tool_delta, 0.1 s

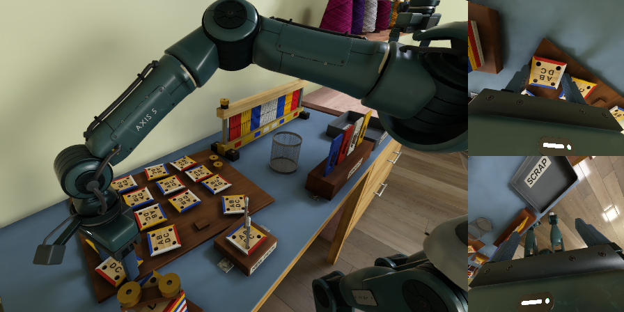R 517 138 782, 0 100 0, 96 0 29, 110. L -207 411 274, 0 100 -1, -85 0 52, 65. Base. Camera 439, 1 53 84, 100 -2 0

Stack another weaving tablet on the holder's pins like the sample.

R500500500 L500500500500500500488 B500500500
